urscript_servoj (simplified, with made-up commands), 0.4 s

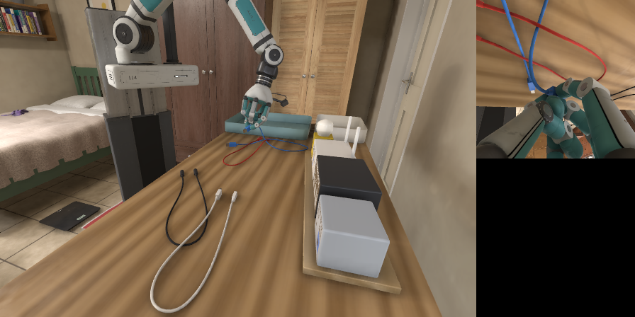R joints -44 42 103 -21 51 146, 447 275 934, 2 -38 -93, 7 -92 38, 17, tips 0 31 93, 11 -2 144, -1 -6 126, 7 -11 109, -12 -2 144. Torso joints 775. Base. Camera 1108 -239 1162, -75 52 -40, 57 82 1
servoj([-0.7670, 0.7341, 1.8009, -0.3749, 0.8969, 2.5426])
rq_move(227)
set_thumb([0.000, 0.031, 0.093])
set_index([0.011, -0.002, 0.144])
set_middle([-0.001, -0.006, 0.126])
set_ring([0.007, -0.011, 0.109])
set_little([-0.012, -0.002, 0.144])
set_torso([0.775])
set_base([0.000, 0.000, 0.0000])

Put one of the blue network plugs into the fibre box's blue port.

servoj([-0.7677, 0.6270, 1.8990, -0.3922, 0.7036, 2.3194])
rq_move(211)
set_thumb([0.000, 0.028, 0.100])
set_index([-0.006, -0.002, 0.132])
set_middle([-0.010, -0.013, 0.111])
set_ring([0.012, -0.016, 0.094])
set_little([0.006, -0.001, 0.132])
set_base([0.000, 0.000, 0.0001])
